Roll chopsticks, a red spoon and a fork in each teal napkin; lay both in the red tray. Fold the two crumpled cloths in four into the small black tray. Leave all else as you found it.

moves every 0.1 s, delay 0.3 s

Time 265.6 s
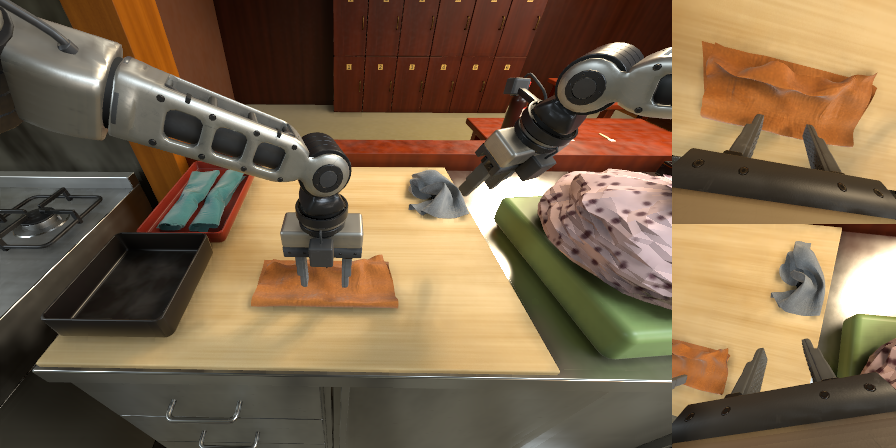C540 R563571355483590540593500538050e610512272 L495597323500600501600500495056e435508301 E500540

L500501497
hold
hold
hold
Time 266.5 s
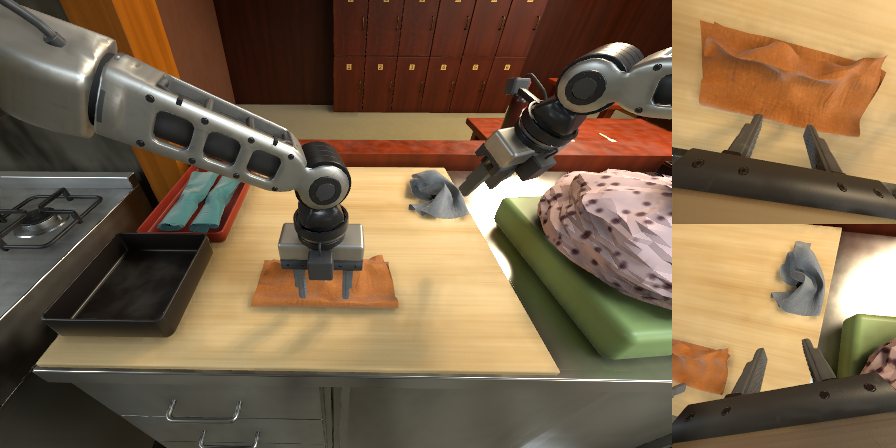C540 R563571355483590540593500538050e610512272 L495598319500600501600500495070e435507300 E500540

L500508500
L500507500
L499508500
L500506500
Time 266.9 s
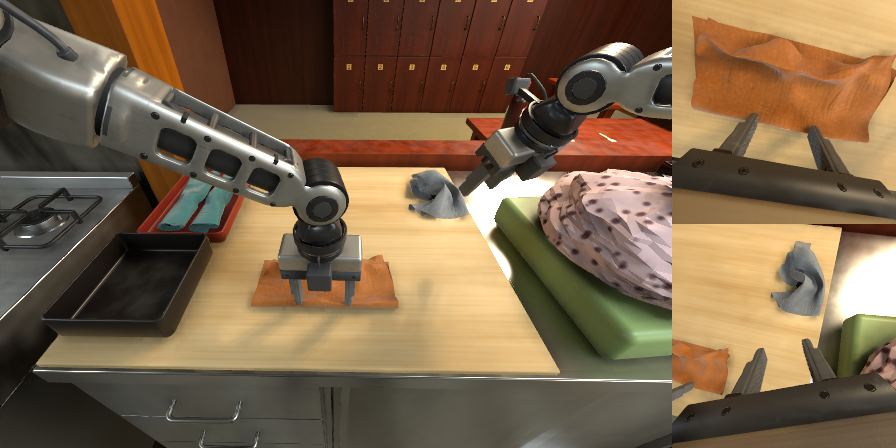C540 R563571355483590540593500538050e610512272 L494602319500600504600500494070e435509301 E500540

L500503500
L500501500
hold
hold
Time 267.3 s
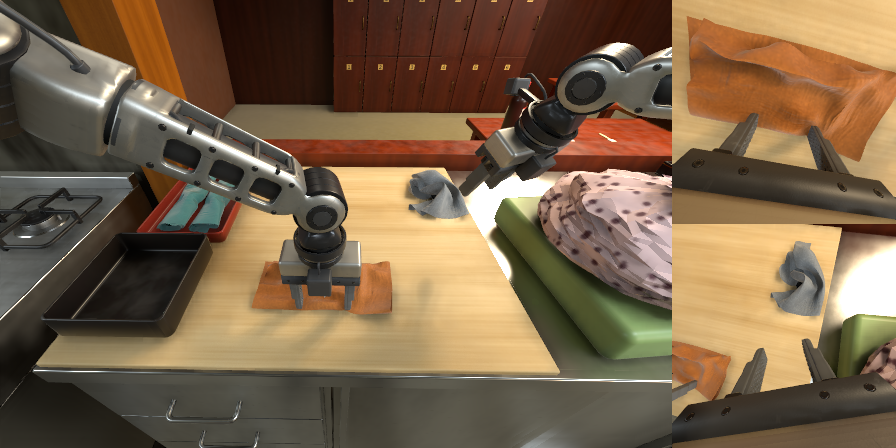C540 R563571355483590540593500538050e610512272 L494605319500600504600500495070e436510302 E500540

L500501500500500500497
hold
L500501500500500500497
hold
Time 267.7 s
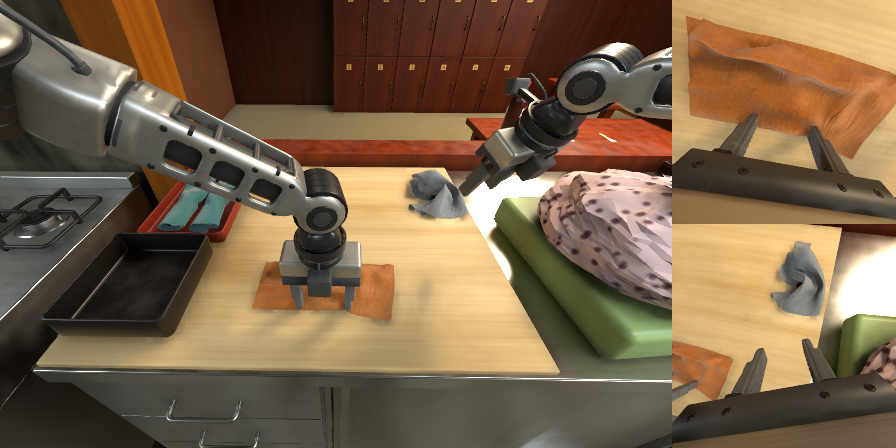C540 R563571355483590540593500538050e610512272 L494605319500600504600500495067e436510302 E500540

L500501500500500500497
hold
L500501500500500500497
hold
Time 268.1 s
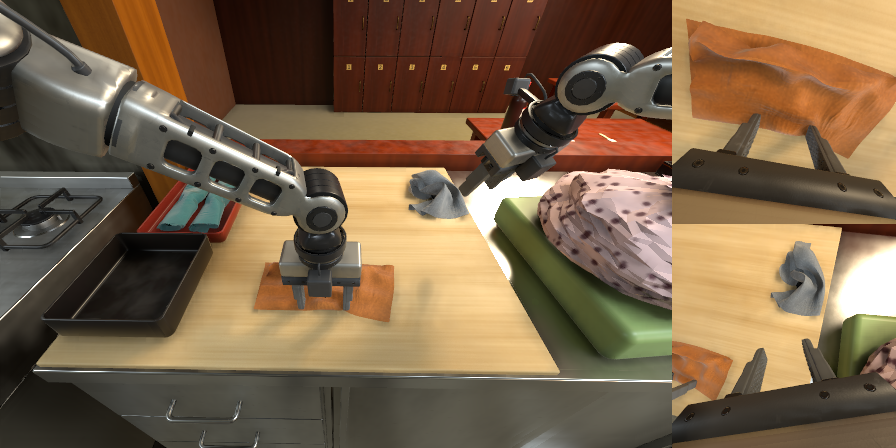C540 R563571355483590540593500538050e610512272 L494605319500600504600500495061e436510302 E500540

L500501500500500500497
hold
L500501500500500500497
hold
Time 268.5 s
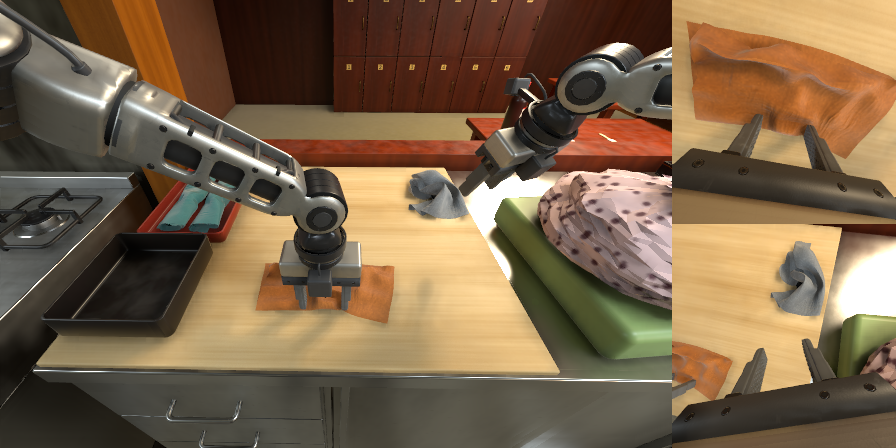C540 R563571355483590540593500538050e610512272 L494605319500600504600500495056e436510302 E500540

L500501500500500500497
hold
L500501500500500500497
hold
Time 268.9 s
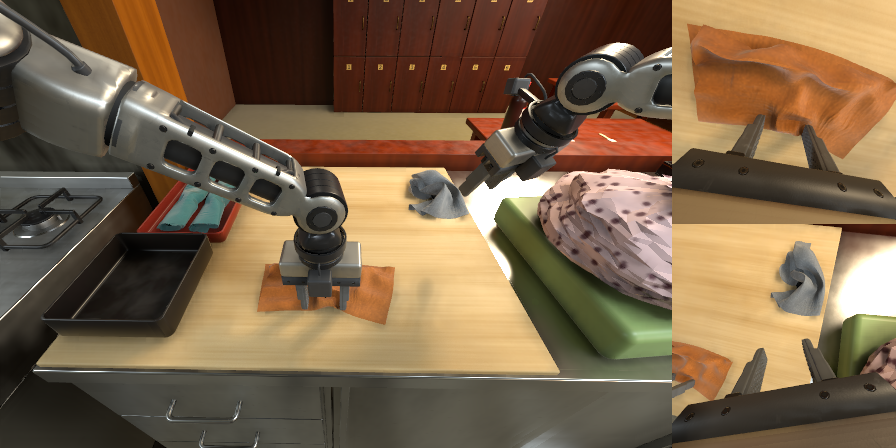C540 R563571355483590540593500538050e610512272 L494605319501600504600500495050e436510302 E500540

L500501500500500500497
hold
L500501500500500500497
hold
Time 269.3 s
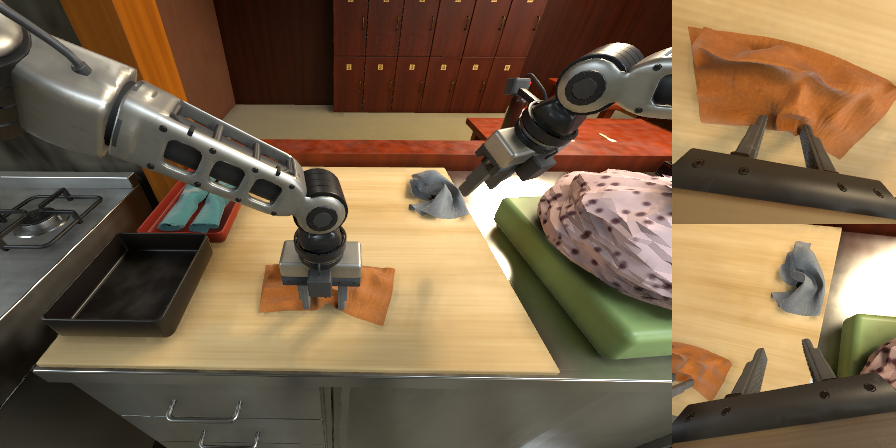C540 R563571355483590540593500538050e610512272 L494605319501600504600500495044e436510302 E500540

L500501500500500500497
hold
L500501500500500500497
hold
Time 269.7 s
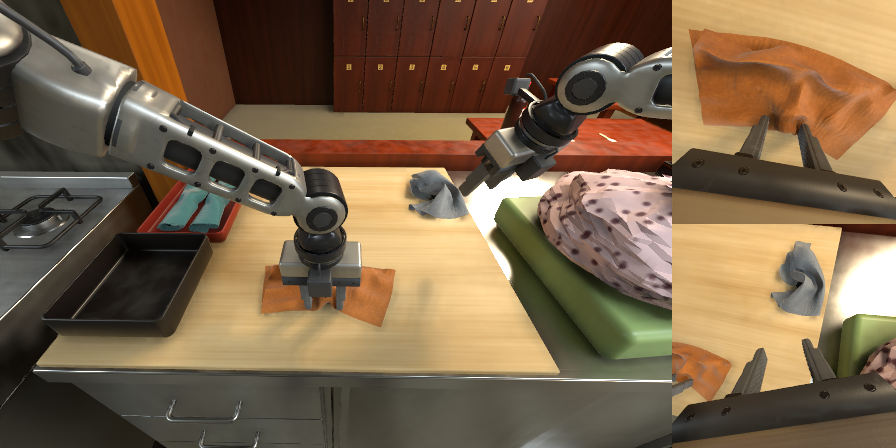C540 R563571355483590540593500538050e610512272 L494605319501600504600500495038e436510302 E500540

L500501500500500500497
hold
L500501500500500500497
hold
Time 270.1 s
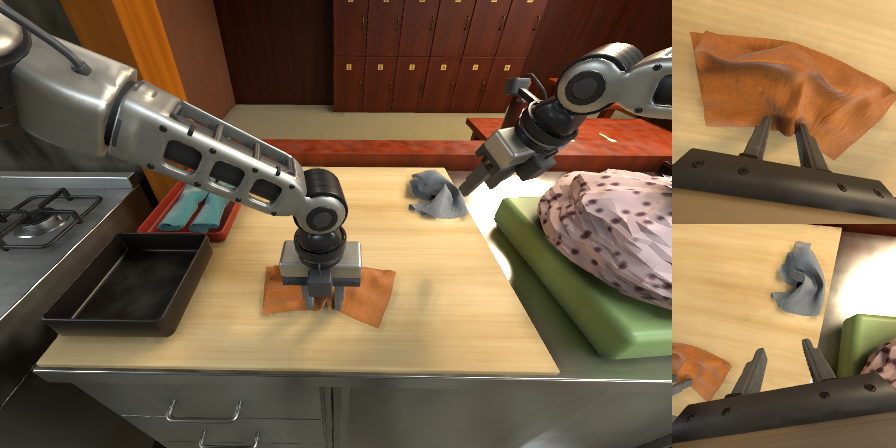C540 R563571355483590540593500538050e610512272 L494605319501600504600500495033e436510302 E500540

L499501500500500500497
hold
L500501500500500500497
hold
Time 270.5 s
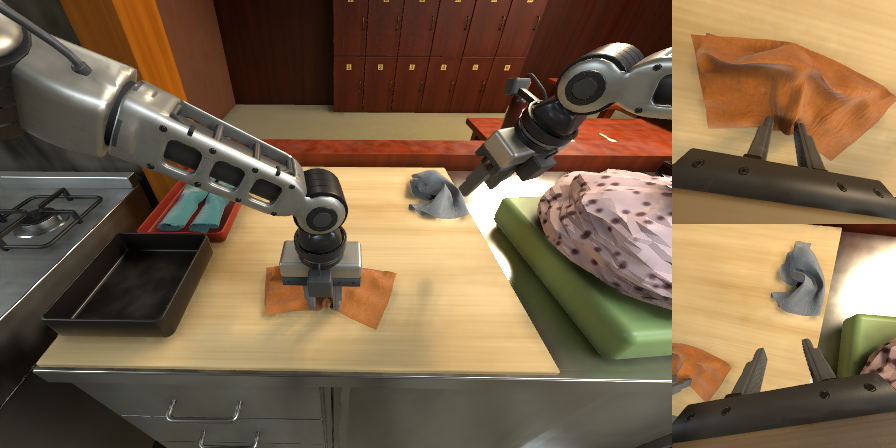C540 R563571355483590540593500538050e610512272 L494605319501600504600500495027e436510302 E500540

L500501500500500501497
hold
L500501500500500500497
hold
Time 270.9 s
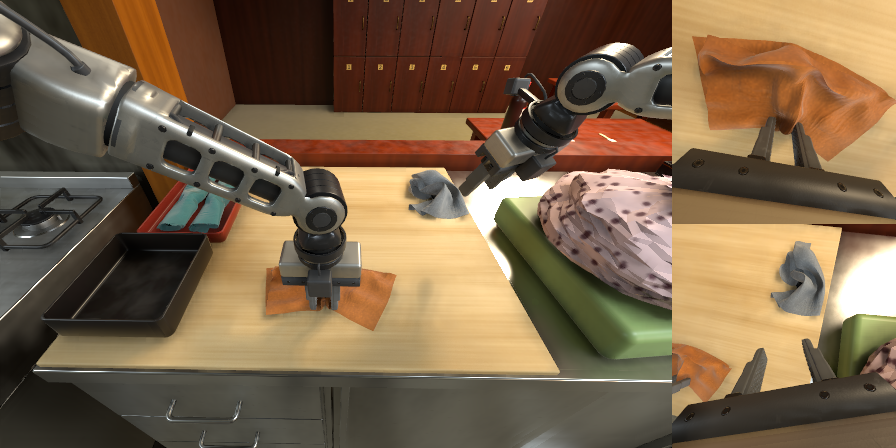C540 R563571355483590540593500538050e610512272 L494605319500600504600500495021e436510302 E500540

L499501500500500500497
hold
L499501500500500500497
hold
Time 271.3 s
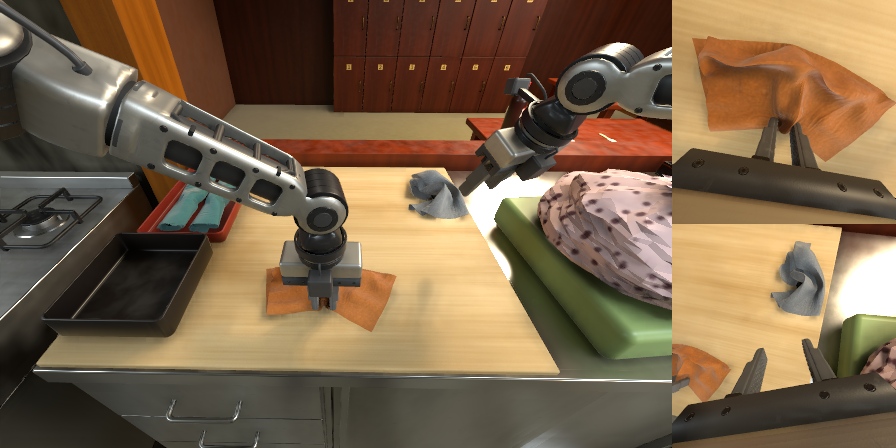C540 R563571355483590540593500538050e610512272 L494605319500600504600500495016e436510302 E500540

L500501500500500500497
hold
L500501500500500500497
hold
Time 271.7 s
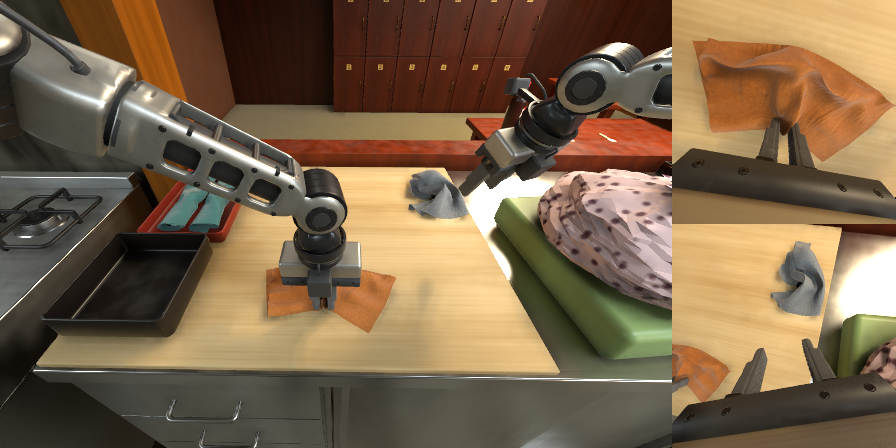C540 R563571355483590540593500538050e610512272 L494605319501600504600500495011e436510302 E500540

L500501500500500500497
hold
hold
hold
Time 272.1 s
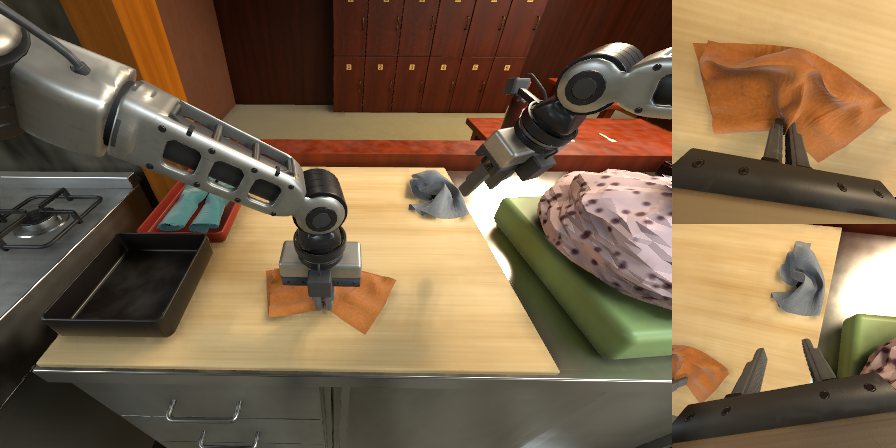C540 R563571355483590540593500538050e610512272 L494605319501600504600500495003e436510302 E500540

hold
L500501500500500500507
hold
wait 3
L500497501499500500504
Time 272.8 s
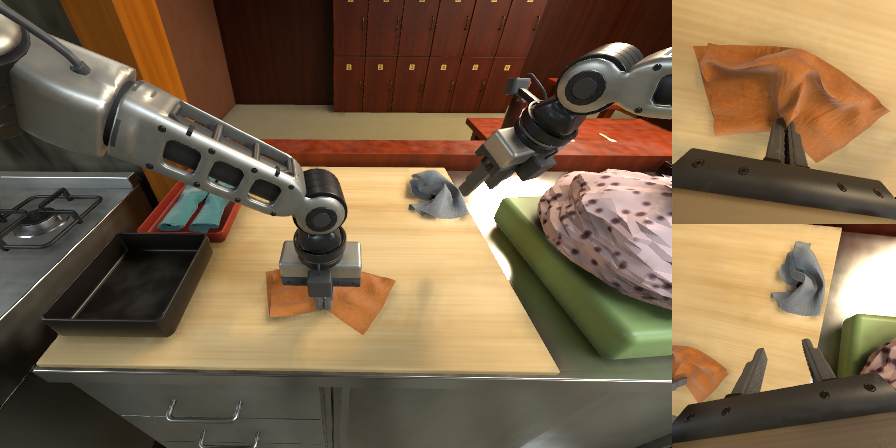C540 R563571355483590540593500538050e610512272 L494605319501600504600500495003e436510302 E500540

L500492502
L500486503499500500500e499492497
L500482503499500501500
L500481503499500501500
L500482504499500500500
L500482505
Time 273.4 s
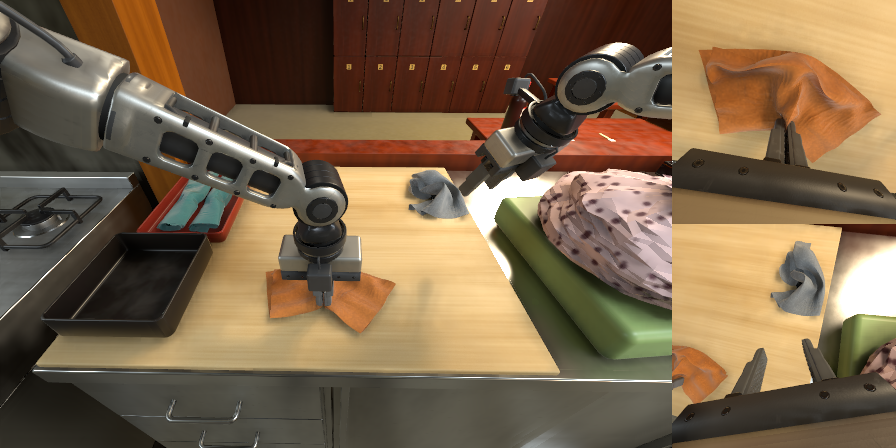C540 R563571355483590540593500538050e610512272 L494600320500600502600500495003e435507300 E500540

L500481506499500500500
L500481506499500500500
L500484505499500500500
L500488504
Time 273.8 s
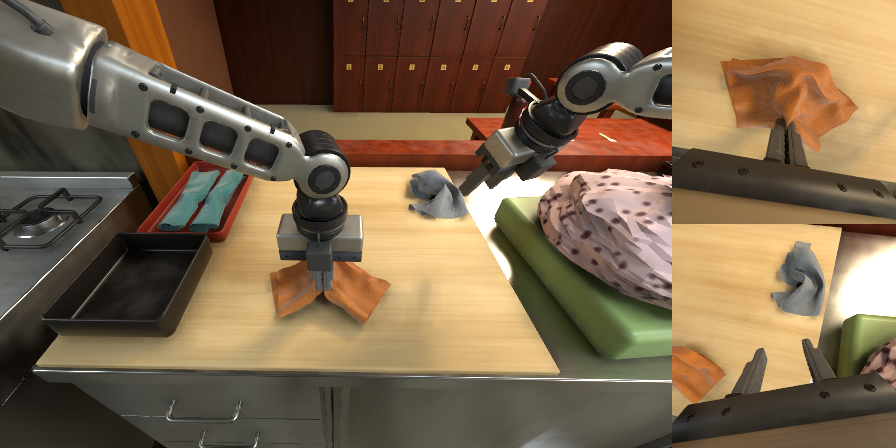C540 R563571355483590540593500538050e610512272 L494593322500600501600500495003e433505299 E500540

L500492503
hold
hold
L500500500
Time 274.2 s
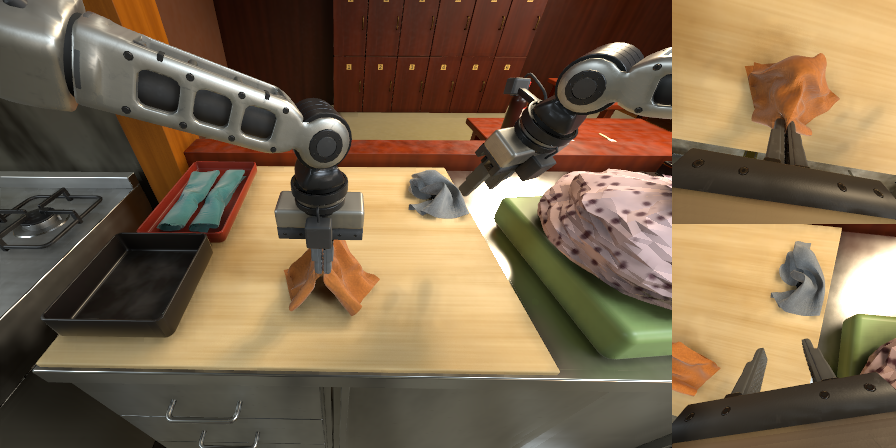C540 R563571355483590540593500538050e610512272 L495586324500600500600500495003e432504299 E500540

hold
hold
hold
hold
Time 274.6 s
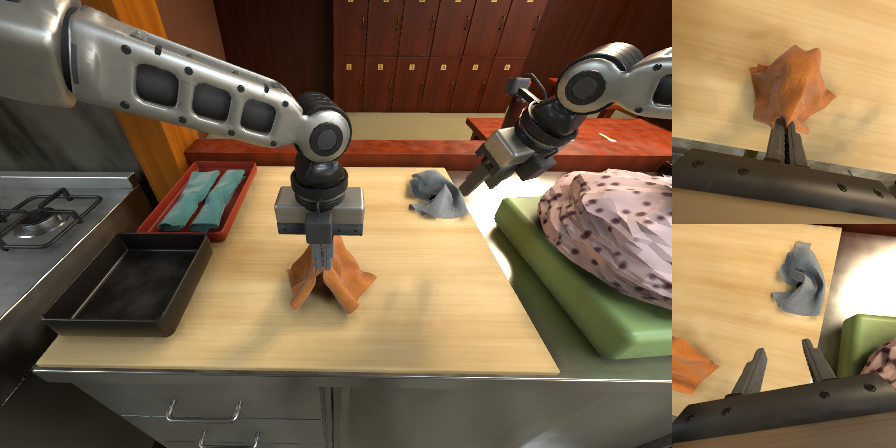C540 R563571355483590540593500538050e610512272 L495586324500600500600500495003e432504299 E500540

hold
L500497500498500500500
L499494500495500500500
L498490500492500500500
L497487499490500500500e502501501
L497484499488500501500
L497483499488500501500
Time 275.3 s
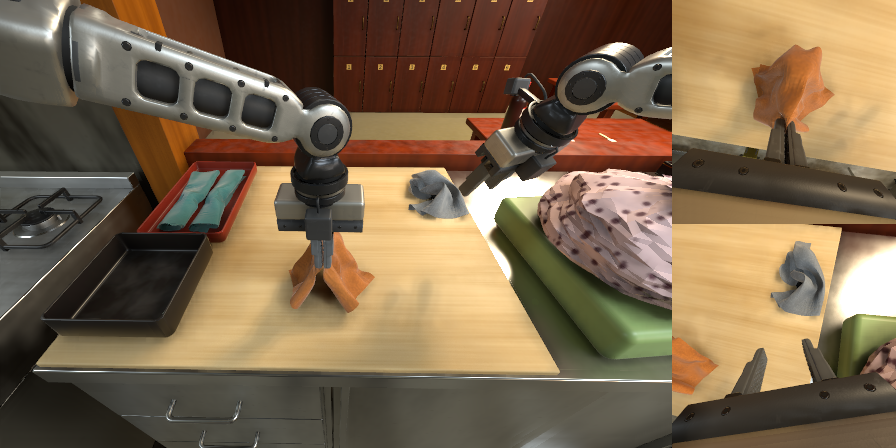C540 R563571355483590540593500538050e610512272 L494584324500600495600500495003e432505299 E500540

L497485499488500500500
L495486499489500500500
L494486498489500501500
L492486497488500501500
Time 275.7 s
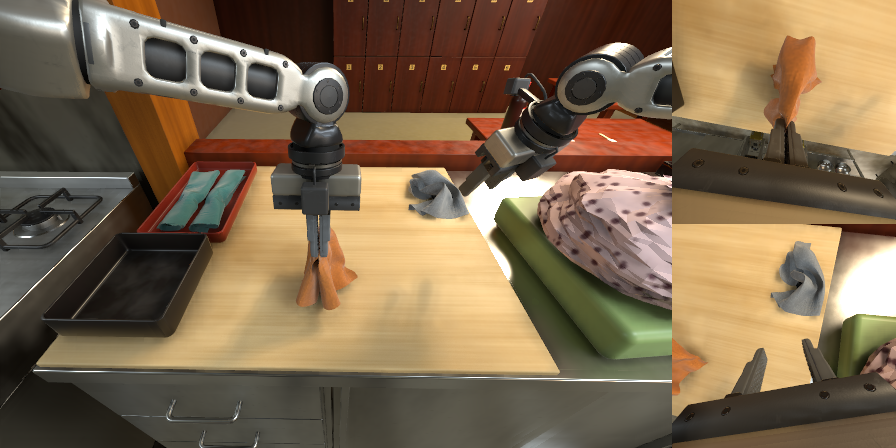C540 R563571355483590540593500538050e609512272 L493577323499598479600500495003e433506300 E500540

L490486496488500501500
L489485496488500500500
L490486495489500500500
L491489496490500500500
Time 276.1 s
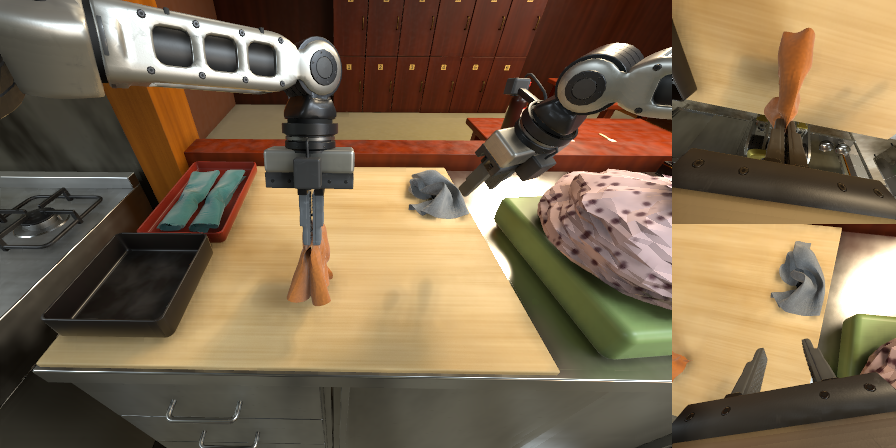C540 R563571355483590540593500538050e609512272 L490571323498592462600500495003e434508301 E500540

L493492497493500501500
L496495498496500501500
L498498499498500500500
L499499500499500500500
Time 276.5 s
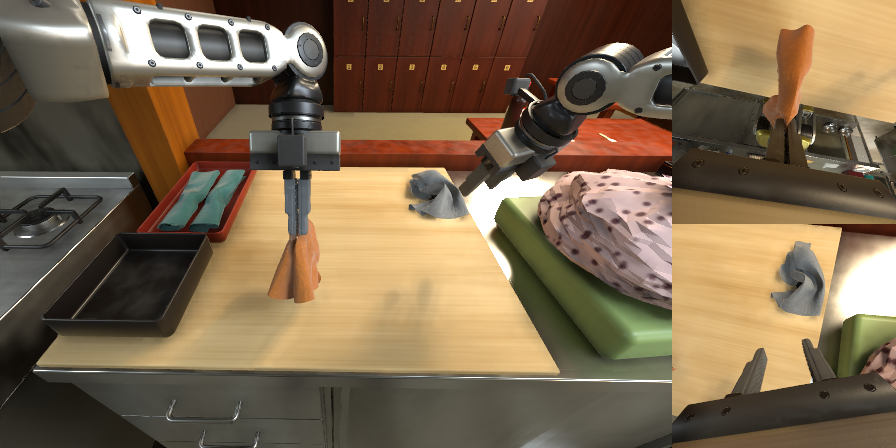C540 R563571355483590540593500538050e610512272 L485565321498585447600500495003e434510301 E500540

hold
hold
hold
hold
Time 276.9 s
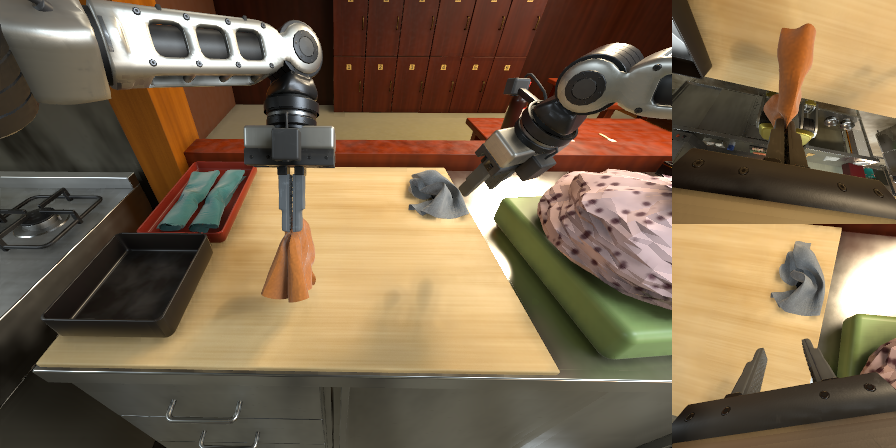C540 R563571355483590540593500538050e610512272 L485564321497584446600500495003e434510301 E500540

hold
hold
hold
L496500497500502500500
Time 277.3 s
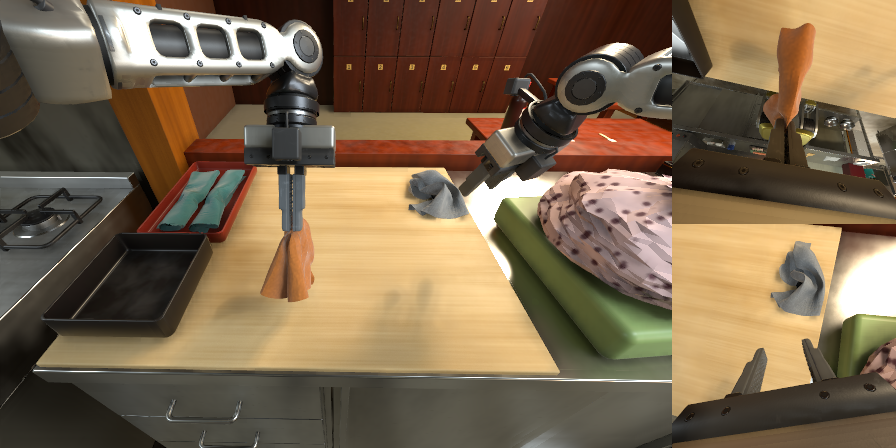C540 R563571355483590540593500538050e610512272 L485564321497584446600500495003e434510301 E500540

L492500494501505500500e494494497
L485499491501509500500e489491495
L479498488501512500500
L473498485502514500500
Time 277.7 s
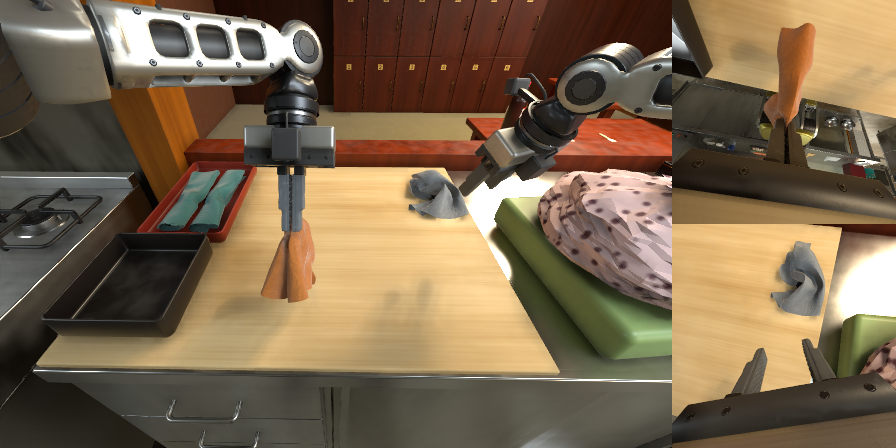C540 R563571355483590540593500538050e609512272 L484564320496584446600500493003e433509301 E500540

L470498483502516500500
L469498483502517499500
L469498483501517499500e475492487
L470498484501516500500
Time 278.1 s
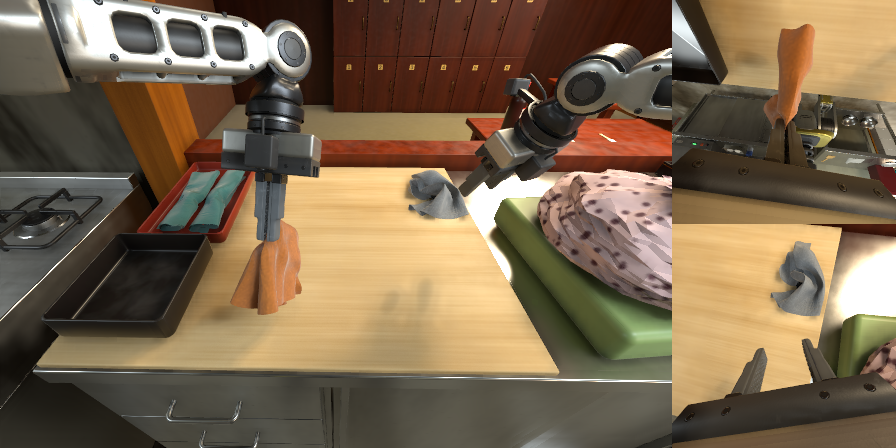C540 R563571355483590540593500538050e610512272 L474564314487586450597500475003e423506298 E500540

L471500484501515500500
L470500484501516500500
L469500484500516500500
L468501484500516500500
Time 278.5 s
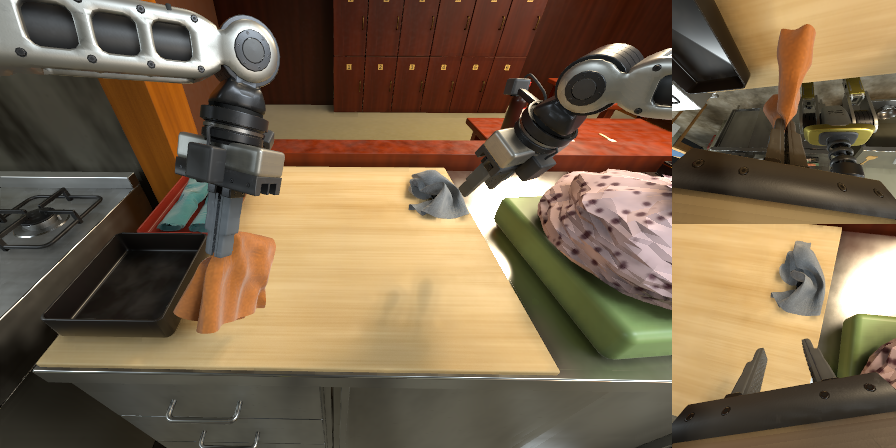C540 R563571355483590540593500538050e610512272 L461563307476587457587500452003e412503292 E500540

L468501485500515500500
L471501489500511500500e478500483
L474501494500507500500e483496483
L476502503499503499500e488495486
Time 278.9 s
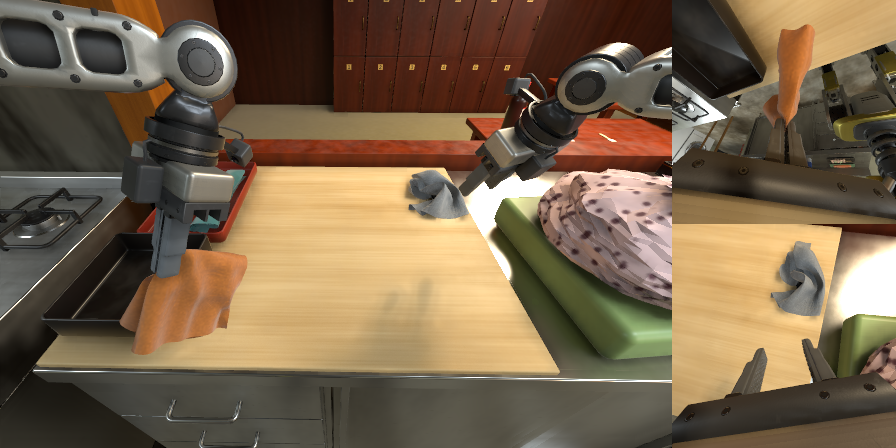C540 R563571355483590540593501538050e610512272 L445564300466587465572500430003e401504286 E500540

L479502510498501499500e491499491
L481503516498500498500
L483503519498500498500
L484504519497500498500
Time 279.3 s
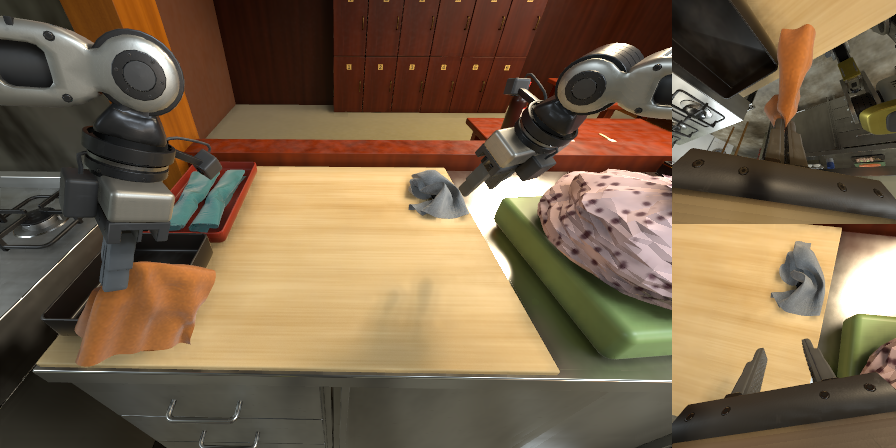C540 R563571355483590540593500538050e610512272 L435564301465587466567498426003e395503280 E500540

L485504517497500498500
L486505516498500497500
L486505515498500497500
L487506514498501498500
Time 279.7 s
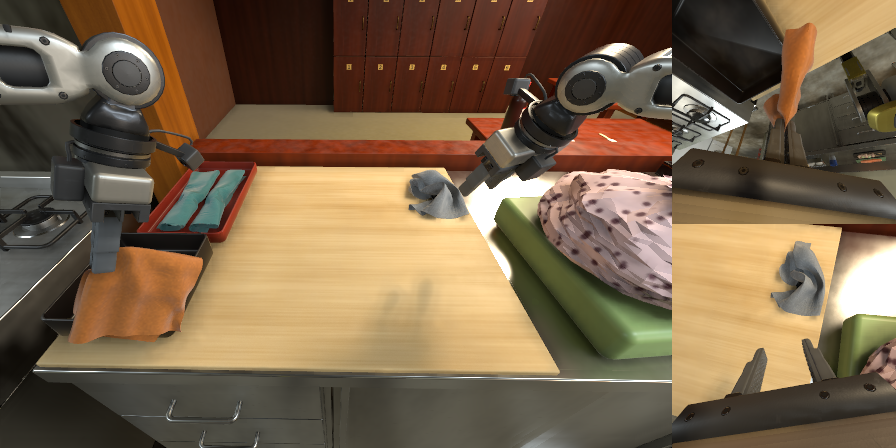C540 R563571355483590540593500538050e610512272 L429566308468587463567493426003e393507281 E500540

L488507513498501498500
L488509513497501497500
L488511512497501497500
L489512512498501497500
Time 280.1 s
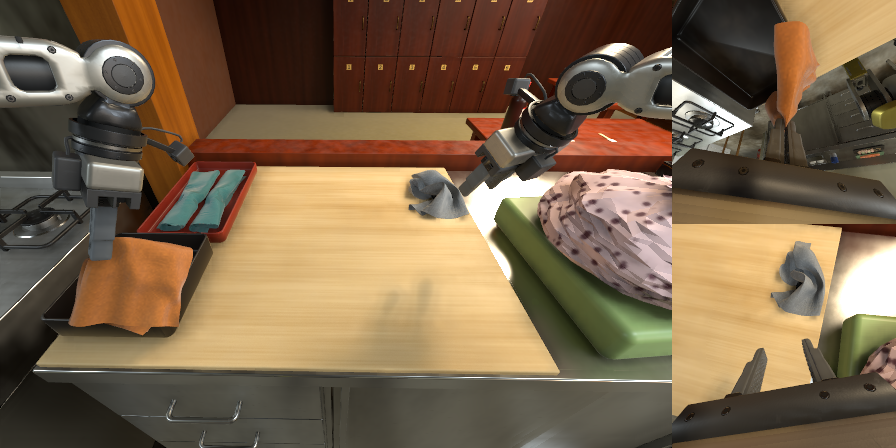C540 R563571355483590540593500538050e610512272 L423568314471587460566488426003e393510282 E500540

L491511510498502497500
L493509508498502497500
L495506505e502500502
L498503502
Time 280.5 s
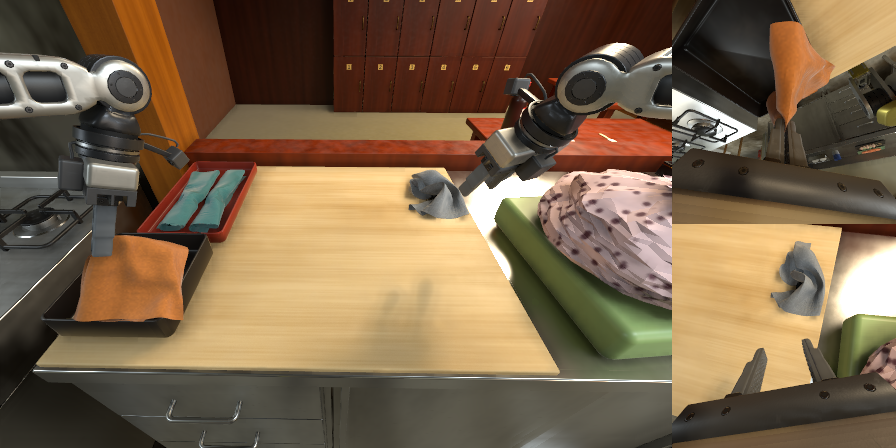C540 R563571355483590540593500538050e610512272 L418573320475586456564481426003e394513284 E500540

L500500501
hold
hold
hold
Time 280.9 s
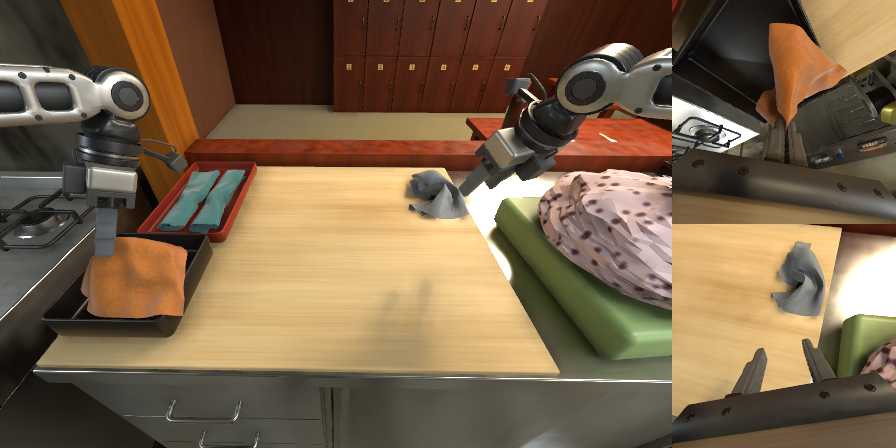C540 R563571355483590540593500538050e610512272 L416575321476586456563479425003e394513285 E500540

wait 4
L498502501500501499500
L497505503500501498500
L495508506499502497500
L493510507499503497500
L492512509500503496500
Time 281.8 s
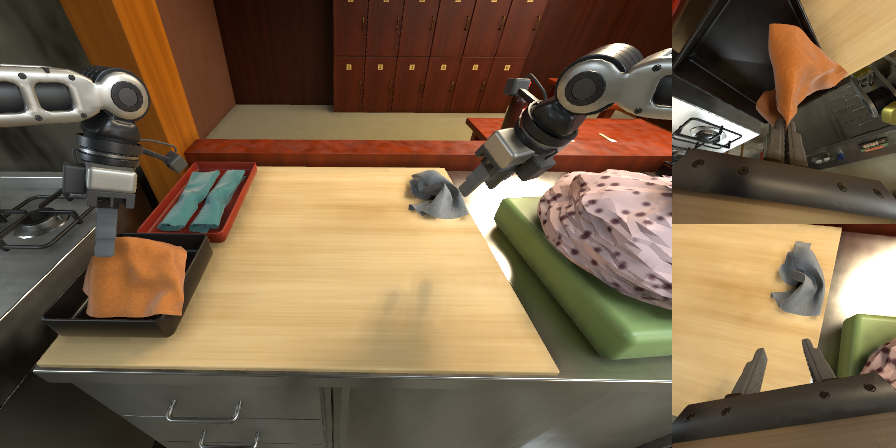C540 R563571355483590540593500538050e610512272 L416576322477587456562478425003e394514285 E500540

L492513509500503495500
L492513509500504495500
L492512508500505495500
L492512509501506495500
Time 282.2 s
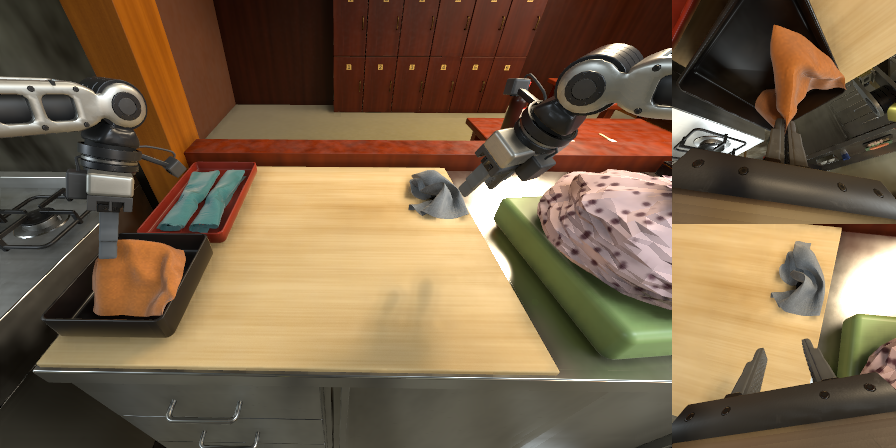C540 R563571355483590540593500538050e610512272 L412582326481588456557473422003e394517286 E500540

L492512509501506494500
L492512508501508493500
L492513507501509492500
L493513507501509492500
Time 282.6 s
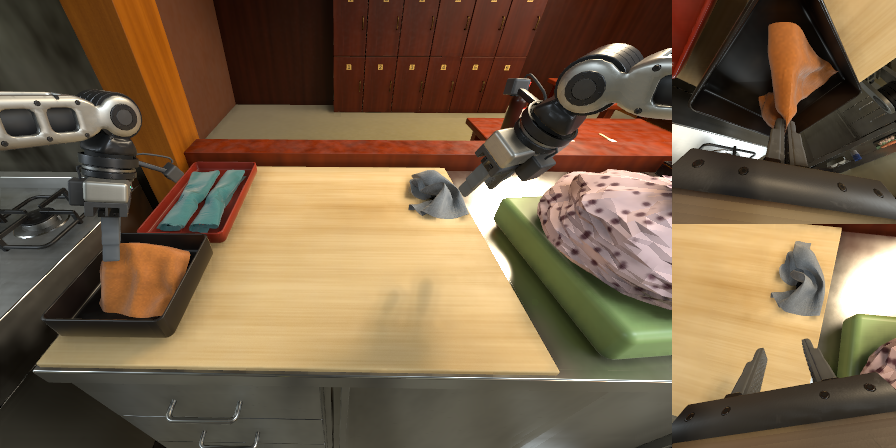C540 R563571355483590540593500538050e610512272 L409586330484589457549470418003e394521287 E500540

L494513507501509492500
L494512507500509492500
L495512506500510492500
L496511505500509492500
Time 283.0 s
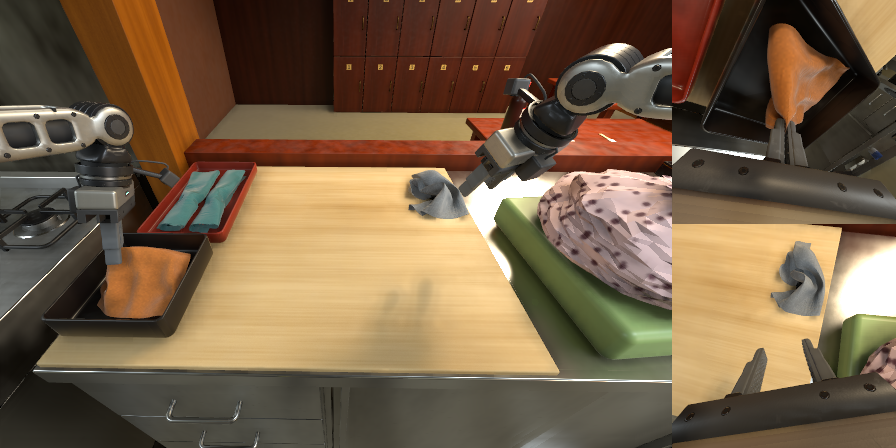C540 R563571355483590540593500538050e610512272 L406592333490591460531465412003e393524287 E500540

L496509504499508492500
L496508504498508492500
L496508504498508493500
L497507503498506495500
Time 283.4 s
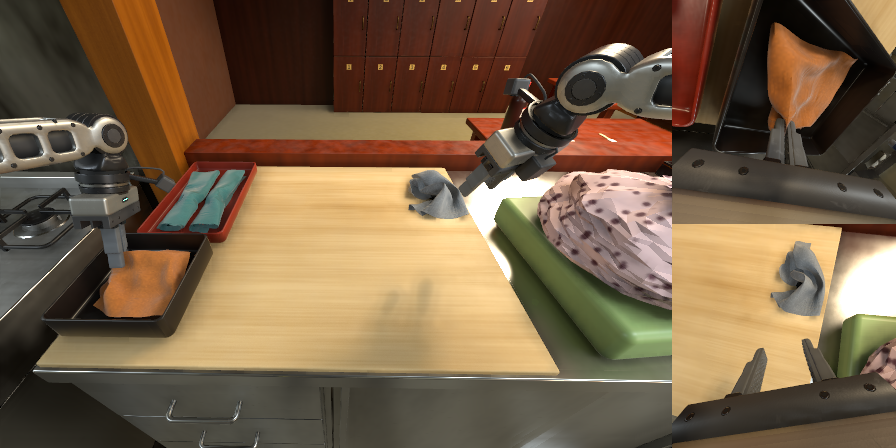C540 R563571355483590540593500538050e610512272 L404596335495592460517461409003e394528288 E500540

L499504502499504497500
L500502501
hold
L500500500500500500500
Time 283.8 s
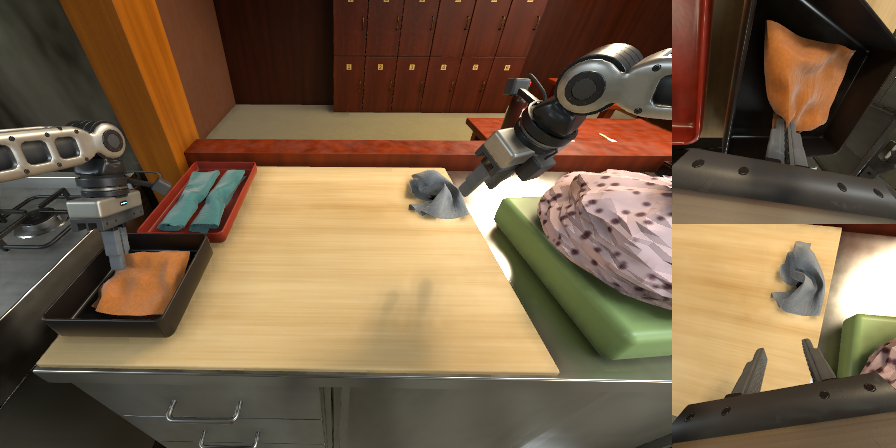C540 R563571355483590540593500538050e610512272 L403599336499591458505458409003e396531290 E500540

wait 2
L499500501
L499500503499501499500
L499500505498502499500
L499500505498502499500
L499500504498501499500
L500499503
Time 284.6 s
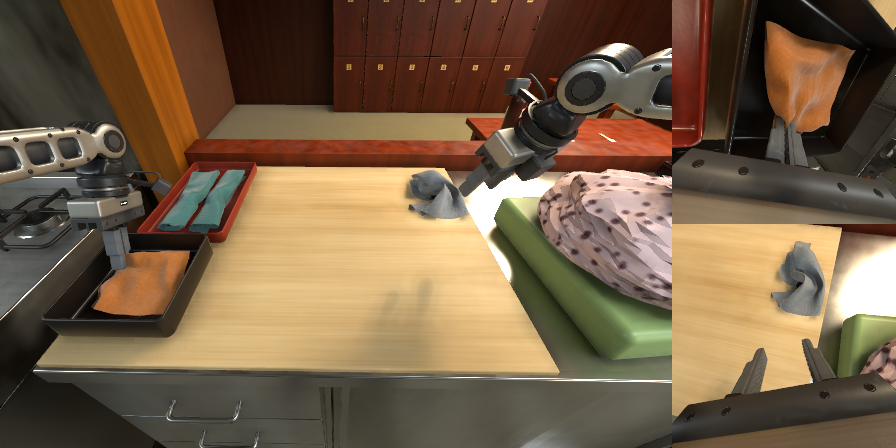C540 R563571355483590540593500538050e610512272 L403599338499590457503457410003e398532292 E500540

L500499502499501500500
hold
hold
hold
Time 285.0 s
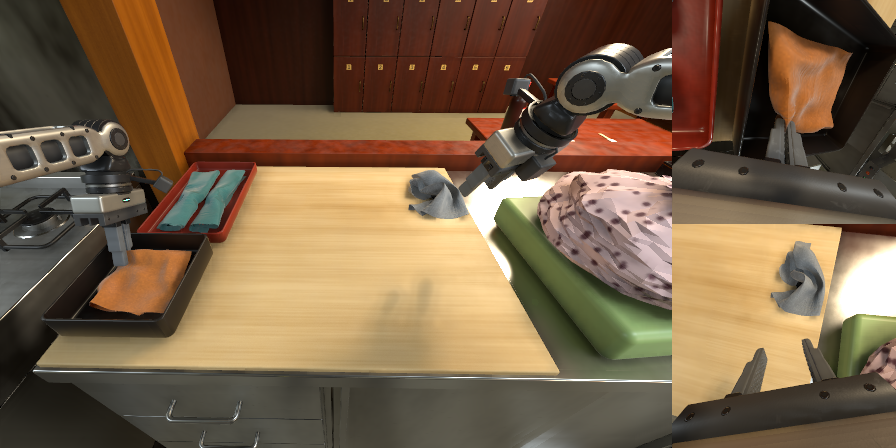C540 R563571355483590540593500538050e610512272 L403599339499589455502455411003e401533294 E500540

hold
L500497501502500500527
L500493503503500499500
L500489504505499499500e494487495
L501485503506499499500e490484491
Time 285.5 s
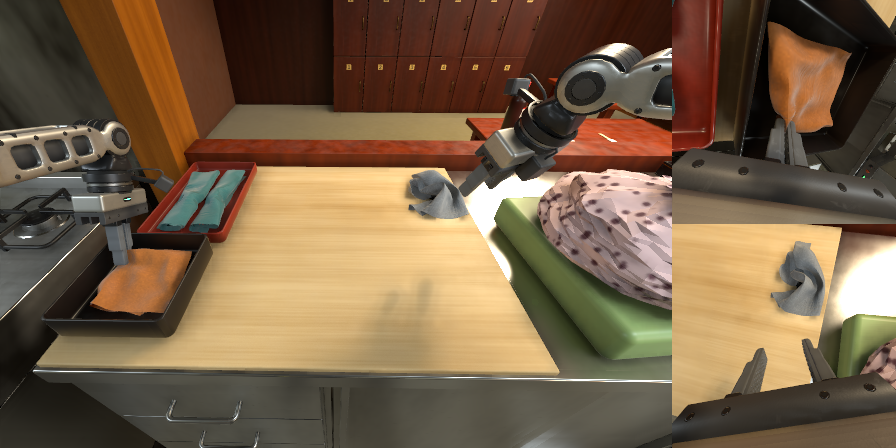C540 R563571355483590540593500538050e610512272 L403599339499589455502455411004e401533293 E500540

L502481501508499498500
L505479499510498497500
L508476496511497497500
L511474494512496496500
